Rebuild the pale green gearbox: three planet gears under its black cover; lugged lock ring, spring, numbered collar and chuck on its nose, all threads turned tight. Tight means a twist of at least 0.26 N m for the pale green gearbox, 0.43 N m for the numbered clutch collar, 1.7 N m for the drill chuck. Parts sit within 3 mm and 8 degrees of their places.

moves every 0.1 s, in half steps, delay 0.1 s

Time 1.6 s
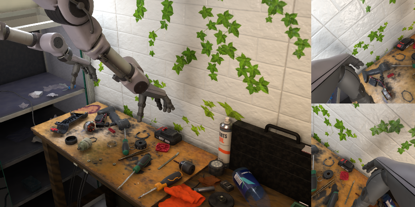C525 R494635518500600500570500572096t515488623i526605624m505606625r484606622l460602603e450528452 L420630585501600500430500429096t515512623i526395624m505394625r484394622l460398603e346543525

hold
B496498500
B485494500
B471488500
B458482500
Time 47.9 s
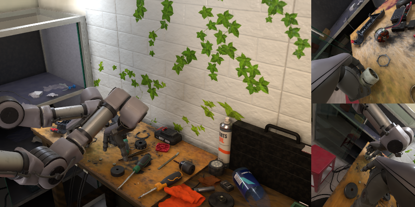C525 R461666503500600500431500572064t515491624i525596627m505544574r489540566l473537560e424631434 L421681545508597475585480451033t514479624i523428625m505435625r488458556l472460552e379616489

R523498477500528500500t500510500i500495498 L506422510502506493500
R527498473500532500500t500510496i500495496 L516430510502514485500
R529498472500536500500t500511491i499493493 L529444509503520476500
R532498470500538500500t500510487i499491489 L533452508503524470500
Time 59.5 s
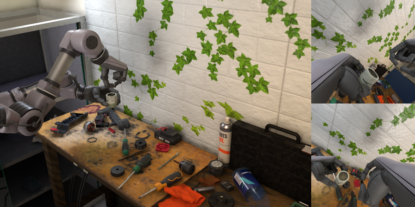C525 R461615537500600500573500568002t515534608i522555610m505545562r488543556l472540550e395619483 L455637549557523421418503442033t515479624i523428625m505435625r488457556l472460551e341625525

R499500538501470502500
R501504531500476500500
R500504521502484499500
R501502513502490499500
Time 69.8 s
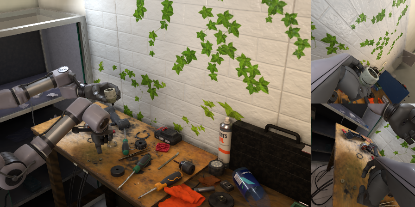C525 R442678526500600500490500600010t515529608i522564610m505543574r489540566l473538559e386649456 L455631545553513416415511448033t514479624i523428625m505435625r488457556l472460551e341623527

R502534499
R500542500
R500540500
R500532500
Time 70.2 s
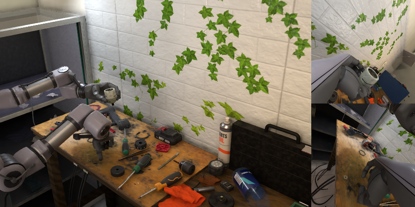C525 R442686526500600500490500599010t515529608i522564610m505543574r489540566l473538559e385650455 L455631545553513416415511448033t514479624i523428625m505435625r488457556l472460551e341623527

R500520500
R500510500 Lt507457482i499520494
hold
hold
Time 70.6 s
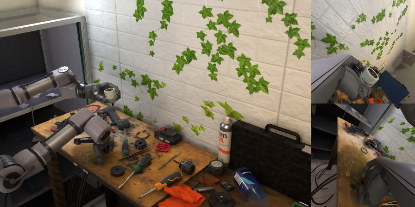C525 R442690526500600500490500600010t515529608i522564610m505543574r489540566l473538559e385650454 L455631545553513416415511448033t515479624i523428625m505435625r488457556l472460551e341623527

hold
Rt500504500i499496500
Rt500505500i499495500
Ri499495500
Rt500503500i499495500
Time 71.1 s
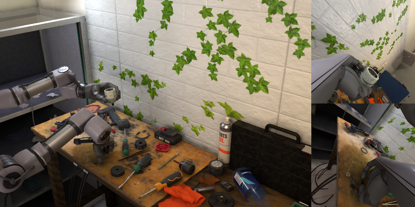C525 R442690526500600500490500600005t515532608i522561610m505543574r489540566l473538559e385650454 L455631545553513416415511448033t516479624i523428625m505435625r488457556l472460551e341623527

Ri499495500
Rt500502500i499495500
Rt500499500i500499499
Rt501502499i500497498m500500499
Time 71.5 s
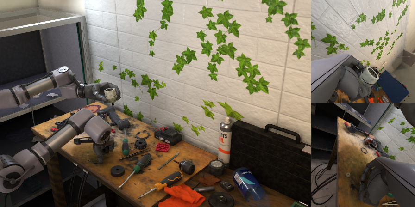C525 R442690526500600500490500600001t515534609i522556610m505543574r489540566l473538559e385650454 L455631545553513416415511448033t516479624i523428625m505435625r488457556l472460551e341623527

Rt501505497i499495496m500500497r500500497l500500498
Rt501507497
Rm500500497r500500497l500500497
Rt502508497i500493497m500500497r500500497
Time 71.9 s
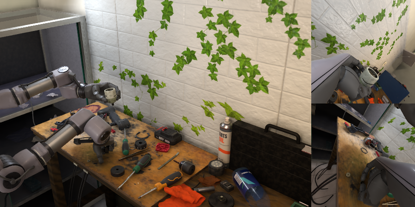C525 R442690526500600500490500600001t515534608i522556610m505544572r489540563l473538558e385650454 L455631545553513416415511448033t516479624i523428625m505435625r488457556l472460551e341623527

Rm500500497l500500498
Rm500500497r500500497l500500498
hold
R500492500m500500497r500501497l500501498 L507498499500498500500
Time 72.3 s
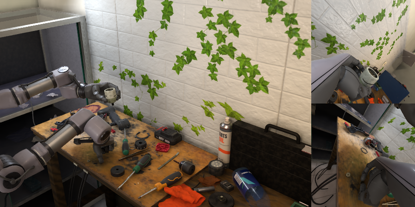C525 R442690526500600500490500600001t515534609i522556610m505544568r489540560l473538555e385650454 L455631545553513416415511448033t516479624i523428625m505435625r488457556l472460551e341623527

R500476500 L519496497498494501500
R503452500m500500497r500501498l500501498 L530492495498490501500
R504432499500502500500 L541490496498488504500
R512426495500512500500 L543488494498486504500
